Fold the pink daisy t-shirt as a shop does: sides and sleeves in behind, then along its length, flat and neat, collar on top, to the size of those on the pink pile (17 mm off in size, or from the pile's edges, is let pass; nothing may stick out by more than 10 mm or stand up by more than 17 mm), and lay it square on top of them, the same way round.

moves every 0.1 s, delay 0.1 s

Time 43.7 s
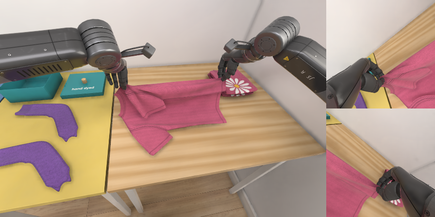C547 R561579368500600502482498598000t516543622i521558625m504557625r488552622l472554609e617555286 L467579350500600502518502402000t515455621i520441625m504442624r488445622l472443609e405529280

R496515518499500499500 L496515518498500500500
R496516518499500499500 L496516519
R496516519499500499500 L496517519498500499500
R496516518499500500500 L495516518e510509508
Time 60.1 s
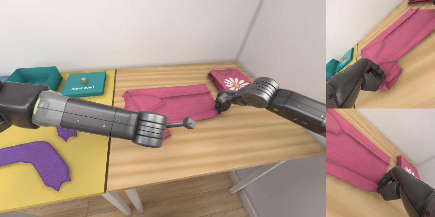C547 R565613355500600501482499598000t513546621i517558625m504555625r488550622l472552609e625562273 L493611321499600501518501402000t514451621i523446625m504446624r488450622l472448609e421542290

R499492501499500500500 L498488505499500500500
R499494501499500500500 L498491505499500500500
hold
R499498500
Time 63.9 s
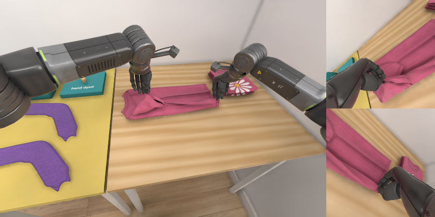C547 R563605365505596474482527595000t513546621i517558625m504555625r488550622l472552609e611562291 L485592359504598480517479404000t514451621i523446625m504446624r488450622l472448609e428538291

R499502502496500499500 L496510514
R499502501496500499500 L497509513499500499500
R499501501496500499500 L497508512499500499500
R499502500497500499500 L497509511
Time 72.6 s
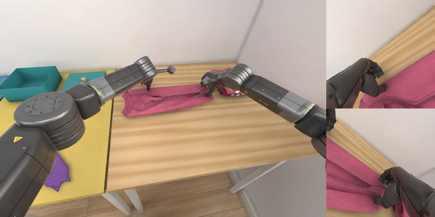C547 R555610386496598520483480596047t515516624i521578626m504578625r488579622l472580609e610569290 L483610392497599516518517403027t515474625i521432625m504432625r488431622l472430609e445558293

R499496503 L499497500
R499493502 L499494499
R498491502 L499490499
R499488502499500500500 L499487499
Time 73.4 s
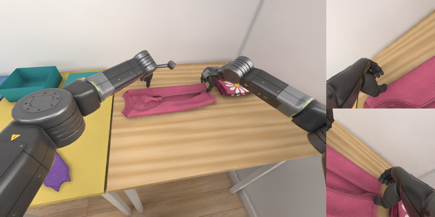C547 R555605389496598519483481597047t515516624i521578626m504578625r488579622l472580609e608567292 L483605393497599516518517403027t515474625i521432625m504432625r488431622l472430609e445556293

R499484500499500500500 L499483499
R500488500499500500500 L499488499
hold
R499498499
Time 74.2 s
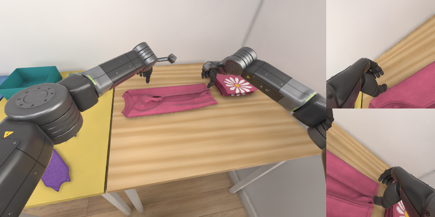C547 R555599389497598517482483597047t515516624i521578626m504578625r488579622l472580609e607565294 L483599393497599516518517403027t515474625i521432625m504432625r488431622l472430609e445553294

L505500487498506500500t500502500
L506500486498507499500
L507500484497508499500
L508501483497508499500e490498500
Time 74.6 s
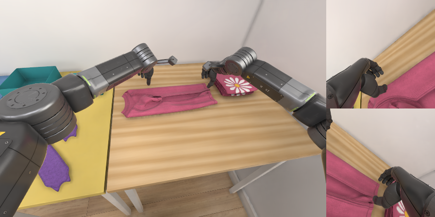C547 R555599389497598517482483597047t515516624i521578626m504578625r488579622l472580609e607565294 L485599389498599515511515402030t515476625i521430625m504430625r488430622l472428609e441553293

L509501482496509500500
L509501482497509500500
L510501482496510500500
L509501483496509500500
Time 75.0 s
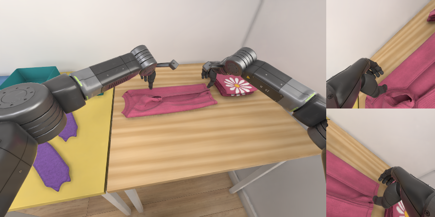C547 R555599389497598517483483597047t515516624i521578626m504578625r488579622l472580609e607565294 L489601383500599510500510401031t515476625i521430625m504430625r488430622l472428609e436553293

L508500483497509500500
L507500485497508500500
L506500487497506500500
L506500489498505500500
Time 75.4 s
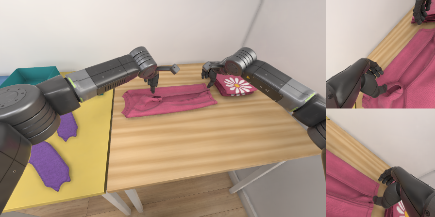C547 R555599389497598517483483597047t515516624i521578626m504578625r488579622l472580609e607565294 L492601377500600506488506401031t515476625i521430625m504430625r488430622l472428609e432553293

L503500493499503500500
hold
L499499498
hold
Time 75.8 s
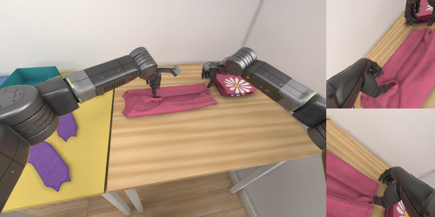C547 R555599389497598517483483597047t515516624i521578626m504578625r488579622l472580609e607565294 L494602374501600504483504401031t515476625i521430625m504430625r488430622l472428609e432553293

hold
L499501499
L499504499
L498507500
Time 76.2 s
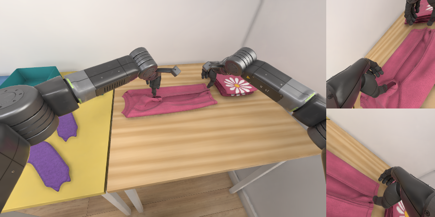C547 R555599389497598517483483597047t515516624i521578626m504578625r488579622l472580609e607565294 L494602374501600504484504401031t515476625i521430625m504430625r488430622l472428609e432554293

L498508500
L498509500
L499509499
L499509499
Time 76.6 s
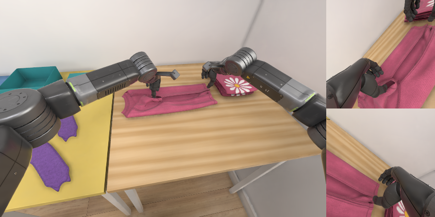C547 R555599389497598517483483597047t515516624i521578626m504578625r488579622l472580609e607565294 L494606374501600504484504401031t515476625i521430625m504430625r488430622l472428609e432556292

L499509499
L499508499
L499506499
hold
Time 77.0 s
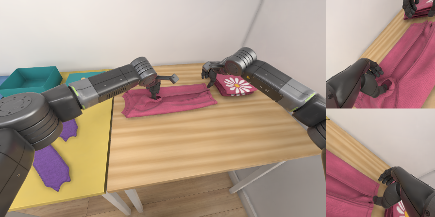C547 R555599389497598517483483597047t515516624i521578626m504578625r488579622l472580609e607565294 L494610374501600504484504401031t515476625i521430625m504430625r488430622l472428609e432558292

L499500499
L499499499500501500500
Lt500497500i500501500m500501500r500505500l500505500
Lt501491498i500504499m500502499r500506500l500506500
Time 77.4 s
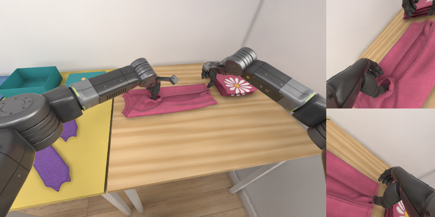C547 R555599389497598517483483597047t515516624i521578626m504578625r488579622l472580609e607565294 L493610374500600504483504402031t515476625i521430625m504430625r488430622l472428609e432558292

L499498498t500497500i500501500m500501500r500503500l500503500
Lt501490498i500505499m500503499r500503500l500503500
L499498498t500501501i500500501m500501501r500500499l501500500
L499499498t500497499i500502500m500501500r500502500l500502500
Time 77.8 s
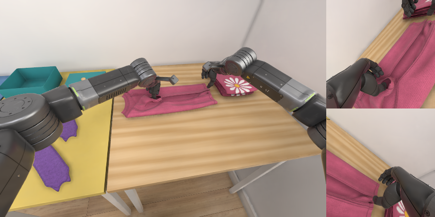C547 R555599389497598517483483597047t515516624i521578626m504578625r488579622l472580609e607565294 L493610374501600504483504402019t515468623i521434625m504433625r488435622l472433609e432558292

Lt501486496i500508498m500504499r500502500l500502500e501497501
L499499498t500500501i500504500m500505500
L499498498t500499500i500501500m500501500r500503500l500502500
Lt501491497i499506499m500504499r500504500l500504500
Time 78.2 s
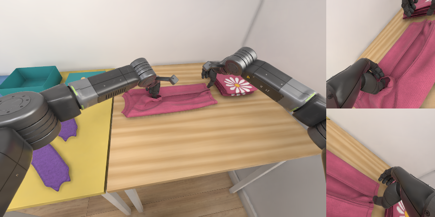C547 R555599389497599517483483597047t515516624i521578626m504578625r488579622l472580609e607565294 L493610374501600504483504402010t516463623i521439625m504437625r488437622l472435609e432557292

Lt500501500i499500500m500501500r500501500l500501500
Lt499507502i500499501r500498500l500499500
Lt499508503i501499501m500502501r500500499l501500500
L499499498t500494498i500504499m500501499r500503500l500503500
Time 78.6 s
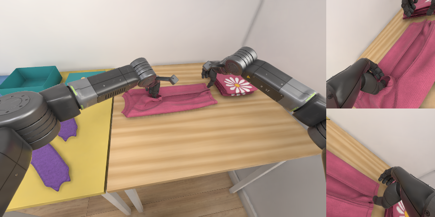C547 R555599389497598517483483597047t515516624i521578626m504578625r488579622l472580609e607565294 L493610374501600504483504402012t515465624i521439625m504438625r488438622l472437609e431557292

Lt500500501i500501500m500501500r500502500l500501500
Lt500495499i500502500m500501500r500504500l500504500
Lt501488496i500506498m500504499r500499500l500499500
Lt500500501i500502501m500503501r500501500l500502500
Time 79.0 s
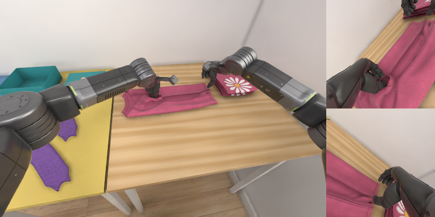C547 R555599389497598517483483597047t515516624i521578626m504578625r488579622l472580609e607565294 L493610373501600504483504402006t515462623i521442625m504440625r488442621l472440609e431557292

L499498498t500499500i500501500m500501500r500503500l500503500
Lt501488495i500507497m500503499r500505500l500505500
L499498498t503479491i499512495m500506497r500505500l500504500
Lt502486494i499508497m500504498
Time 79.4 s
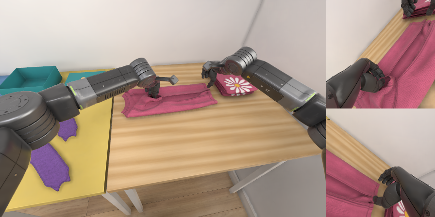C547 R555599389497598517483483597047t515516624i521578626m504578625r488579622l472580609e607565294 L493610373500600504483504402000t515457622i521444624m504443624r488445622l472443609e431557292

Lt503479490i499513495m501504498
L499499498t505474486i499517493m501506497
hold
Lt505474486
Ll500501500
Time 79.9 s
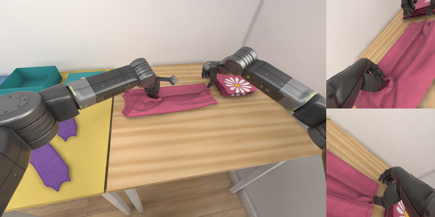C547 R555599389497598517483483597047t515516624i521578626m504578625r488579622l472580609e607565294 L493610373501600504483504402000t514455622i521444625m504444624r488447622l472445609e431557292

Li500518492r500501500
Lt505474485m500507497
Lt505474486i498517493
Li495514494
Ll501501500
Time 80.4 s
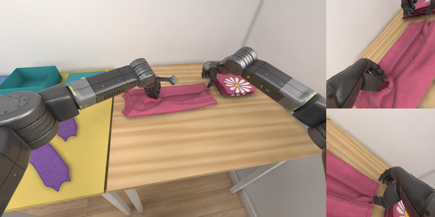C547 R555599389497598517483483597047t515516624i521578626m504578625r488579622l472580609e607565294 L493610373501600504483504402000t515452621i524447624m504443624r488448622l472446609e431557292

Li498515493
Li498516493
hold
L499498499m501509496
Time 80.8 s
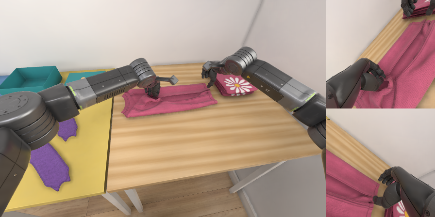C547 R555599389497598517483483597047t515516624i521578626m504578625r488579622l472580609e607565294 L493610373501600504483504402000t514451621i523446624m504443624r488448622l473447609e431557292

L498496500499500500500
L497494501t508477487r500501500
L497492503499501500500
L496492503499501500500
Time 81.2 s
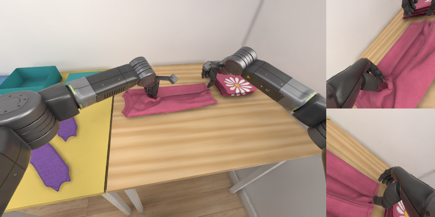C547 R555599389497598517483483597047t515516624i521578626m504578625r488579622l472580609e607565294 L493609373500600503483503402000t510451621i518446625m503442625r488448622l473447609e431557292

L496492504498502500500
L495493505498502500500
L495495505497502500500
L495497505497501500500
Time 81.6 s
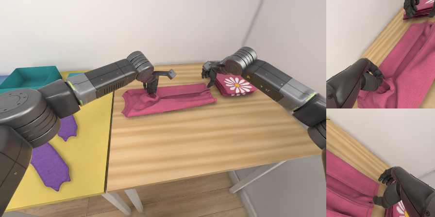C547 R555599389497598517483483597047t515516624i521578626m504578625r488579622l472580609e607565294 L491607375500600500480501402000t510451621i518446625m503442625r488449622l473447609e432556292

L495499505497502501500
L495500505497502501500
L494501505497502501500
L495501505497502501500
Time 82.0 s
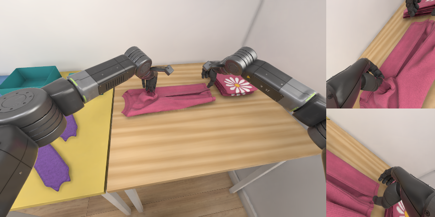C547 R555599389497598517483483597047t515516624i521578626m504578625r488579622l472580609e607565294 L490607378500600496478496403000t510451621i518446625m503442625r488449622l473447609e435555293

L495501505497501501500
L496502504497501501500
L496502503497501501500
L497502501
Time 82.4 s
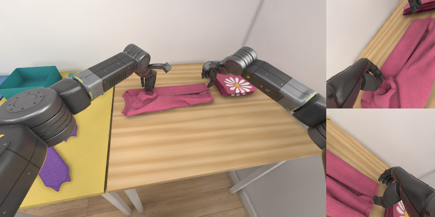C547 R555599389497598517483483597047t515516624i521578626m504578625r488579622l472580609e607565294 L488608380498600492476491403000t510451621i518446625m503442625r488449622l473447609e440556293

L498501500499501500500
hold
hold
L499498498
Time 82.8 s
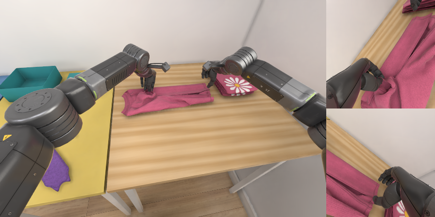C547 R555599389497598517483483597047t515516624i521578626m504578625r488579622l472580609e607565294 L487609381498599489475489404000t510451621i518446625m503442625r488449622l473447609e443556293

hold
hold
L501496497501499500500
L503493496502498500500
L504490495503497500500
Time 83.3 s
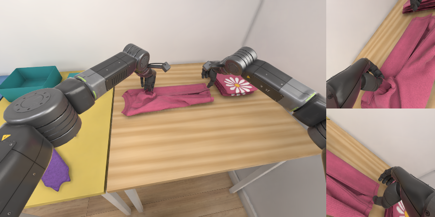C547 R555599389497598517483483597047t515516624i521578626m504578625r488579622l472580609e607565293 L488608380498599490476490404000t510451621i518446625m503442625r488449622l473447609e443556293

L505490494503497499500
L505489493503497499500
L506489492503497499500
L506488492503497499500
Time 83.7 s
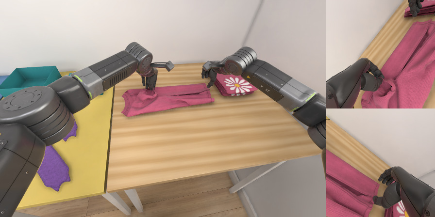C547 R555599389497598517483483597047t515516624i521578626m504578625r488579622l472580609e607565294 L490604379499600494480494402000t510451621i518446625m503442625r488449622l473447609e439555293

L506489491503496499500
L506489489503496499500
L506489488503496500500
L505488488503496500500
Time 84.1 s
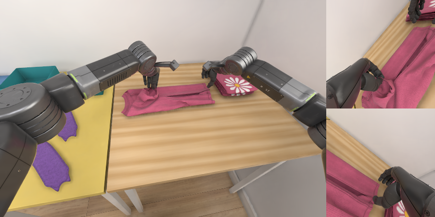C547 R555599389497598517483483597047t515516624i521578626m504578625r488579622l472580609e607565294 L493601376500600498484498401000t510451621i518446625m503442625r488449622l473447609e436553293

L506488487502496500500
L505488485502496499500
L505487483502496500500
L505487481502496500500
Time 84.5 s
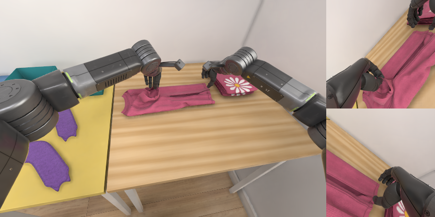C547 R555599389497598517483483597047t515516624i521578626m504578625r488579622l472580609e607565294 L495597371500600502490502401000t510451621i518446625m503442625r488449622l473447609e433550293

L506486480501496500500
L505487479501495500500
L505487478501495500500
L505489477502496500500
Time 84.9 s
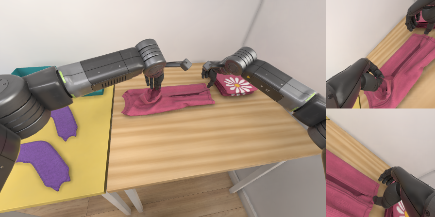C547 R555599389497598517483483597047t515516624i521578626m504578625r488579622l472580609e607565294 L497592364500600504496504400000t510451621i518446625m503442625r488449622l473447609e430548292

L505490477502496500500
L505492476501496500500e498492499
L505493477501495500500
L504496477501495500500
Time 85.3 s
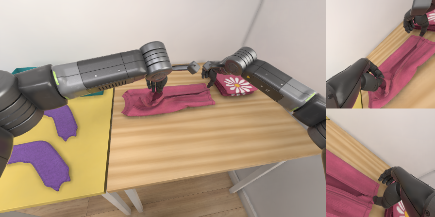C547 R555599389497598517483483597047t515516624i521578626m504578625r488579622l472580609e607565294 L500589355500600506502506400000t510451621i518446625m503442625r488449622l473447609e429545292

L504499477502495500500
L504503477502496500500
L504505477502495500500
L504507477502495500500
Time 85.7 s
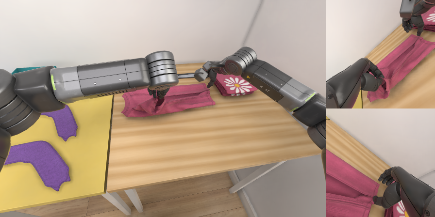C547 R555599389497598517483483597047t515516624i521578626m504578625r488579622l472580609e607565294 L502589347499600509508509401000t510451621i518446625m503442625r488449622l473447609e428544292

L504509477502495500500
L504510478501496500500e505503501
L503511478501496500500e506503501
L503511479501496500500
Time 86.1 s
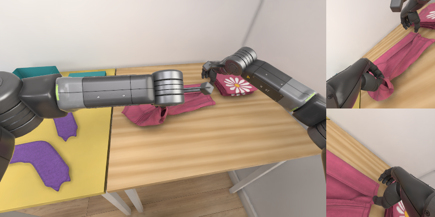C547 R555599389497598517483483597047t515516624i521578626m504578625r488579622l472580609e607565294 L503593339499599511514511402000t510451621i518446625m503442625r488449622l473447609e429546292

L503512480502497500500
L503512482
L503511482502499501500
L503511483
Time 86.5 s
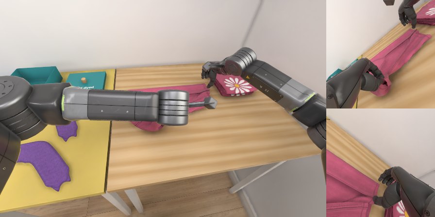C547 R555599389497598517483483597047t515516624i521578626m504578625r488579622l472580609e607565294 L505598332498599513518513402000t510451621i518446625m503442625r488449622l473447609e430548292

L502511484
L501511486501500500500
L501511486
L501511487501500500500e504504501
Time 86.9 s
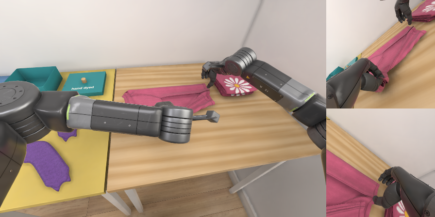C547 R555599389497598517483483597047t515516624i521578626m504578625r488579622l472580609e607565294 L505602327497599514518515403000t510451621i518446625m503442625r488449622l473447609e432551293

L502511488501500500500
L501510489
L501509490501500500500
L500509491
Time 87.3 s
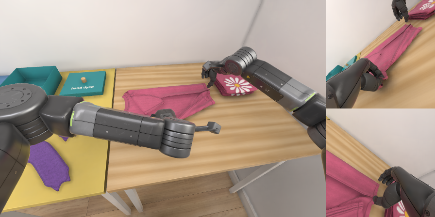C547 R555599389497598517483483597047t515516624i521578626m504578625r488579622l472580609e607565294 L506607322497599516518516403000t510451621i518446625m503442625r488449622l473447609e433553293

L501508492501500500500
L500505494
hold
L499499499
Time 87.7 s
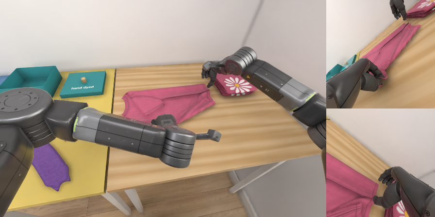C547 R555599389497598517483483597047t515516624i521578626m504578625r488579622l472580609e607565294 L507610320497598517518517403000t510451621i518446625m503442625r488449622l473447609e434555293

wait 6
Lt508480490i502515494m501509496r500499500l499499500
Lt507494497i502506497m501504498r500495500l499495500
Lt505510502i502496500m501498499r500492500l500492500
Lt504517504i501492501m500497500r500492500l500492500
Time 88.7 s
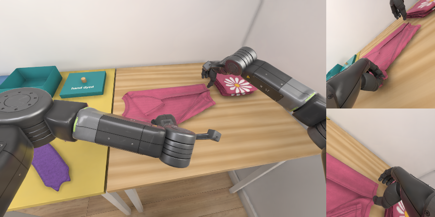C547 R555599389497598517483483597047t515516624i521578626m504578625r488579622l472580609e607565294 L507610320497599517518517403000t511451621i520446625m504442626r488448621l472445609e434555293

Lt504519504i501492501m500497500r500493500l500494500
hold
Lt500503501i500499500
hold
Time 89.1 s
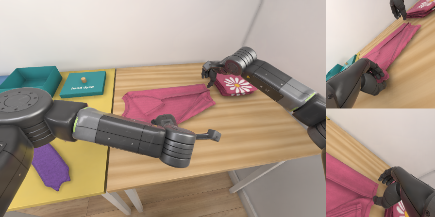C547 R555599389497598517483483597047t515516624i521578626m504578625r488579622l472580609e607565294 L507610320497599517518517403016t516469624i521438625m504439625r488438621l472437609e434555293

Lt500504500i500495500m500494500r500494500l500494500
Li500494500l500493500
hold
hold
